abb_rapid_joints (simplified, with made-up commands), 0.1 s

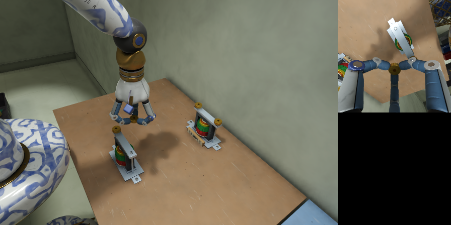R joints 45 16 42 124 -15 44 -112, 412 -46 1000, 0 1 -100, -48 88 1, 20, tips 0 -19 132, 16 9 132, -14 8 132. Torso joints 583. Base. Camera 216 -487 1430, 45 63 -64, 84 -54 6
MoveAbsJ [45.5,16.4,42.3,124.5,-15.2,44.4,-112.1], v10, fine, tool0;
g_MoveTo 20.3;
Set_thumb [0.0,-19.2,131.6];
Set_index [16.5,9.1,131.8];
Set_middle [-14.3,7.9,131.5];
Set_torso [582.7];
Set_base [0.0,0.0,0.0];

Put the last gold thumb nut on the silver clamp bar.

MoveAbsJ [57.9,12.3,45.9,127.5,-12.1,44.9,-139.6], v500, fine, tool0;
g_MoveTo 5.6;
Set_thumb [0.0,-12.2,127.7];
Set_index [6.7,3.3,125.9];
Set_middle [-6.3,3.2,126.6];
Set_base [0.0,-0.1,0.0];
